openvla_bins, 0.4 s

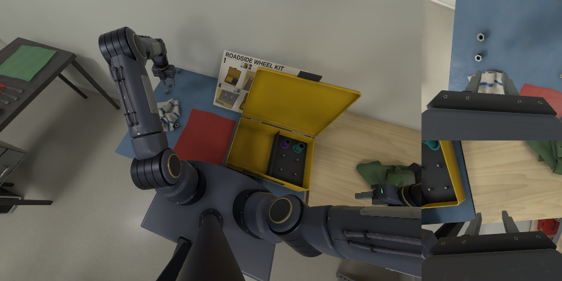R 559 209 533, 0 39 92, 94 32 -13, 46. L -245 -329 877, 0 38 92, 99 11 -5, 46. Base. Head 21 67. Camera 785, 0 -39 -92

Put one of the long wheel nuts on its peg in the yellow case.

128 128 128 128 128 128 107 99 109 138 126 125 123 106 128 128 128 128 128
